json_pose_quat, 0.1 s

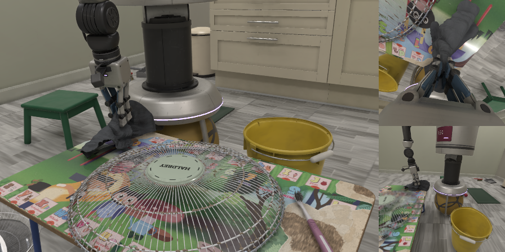R 302 -167 409, -15 9 -98, -53 -85 0, 6. Camera 1178 -129 727, -91 15 -38, 17 98 -4
{"arm": {"position": [0.302, -0.167, 0.409], "rotation": [0.023, -0.958, 0.274, 0.085], "gripper": 0.006}}

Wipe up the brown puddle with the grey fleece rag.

{"arm": {"position": [0.299, -0.162, 0.378], "rotation": [0.025, -0.959, 0.269, 0.079]}}
